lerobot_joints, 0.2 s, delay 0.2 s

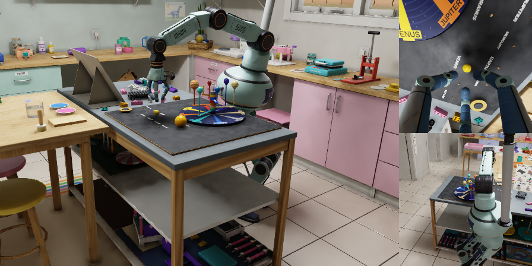R joints 117 69 52 8 64 4, -338 -605 857, 0 1 -100, -57 -82 -1, 34, tips 0 -25 147, 22 13 146, -22 13 146. Torso joints 260. Base. Camera 637 -2156 1331, -41 85 -34, 90 44 2
{"j1.pos": 116.7, "j2.pos": 68.8, "j3.pos": 51.6, "j4.pos": 8.4, "j5.pos": 64.4, "j6.pos": 4.2, "grip.pos": 24, "thumb_x.pos": 0.0, "thumb_y.pos": -25.2, "thumb_z.pos": 146.7, "index_x.pos": 21.6, "index_y.pos": 12.9, "index_z.pos": 146.3, "middle_x.pos": -21.8, "middle_y.pos": 12.8, "middle_z.pos": 146.3, "t1.pos": 260.1, "forward.pos": 0.0, "left.pos": 0.0, "turn_left.pos": 0.0}

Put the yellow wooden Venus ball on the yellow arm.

{"j1.pos": 116.6, "j2.pos": 71.8, "j3.pos": 50.7, "j4.pos": 8.5, "j5.pos": 61.9, "j6.pos": 3.9, "grip.pos": 24, "thumb_x.pos": 0.0, "thumb_y.pos": -25.3, "thumb_z.pos": 146.3, "index_x.pos": 22.5, "index_y.pos": 12.5, "index_z.pos": 146.1, "middle_x.pos": -22.1, "middle_y.pos": 13.0, "middle_z.pos": 146.2, "t1.pos": 260.1, "forward.pos": 0.0, "left.pos": 0.0, "turn_left.pos": 0.0}
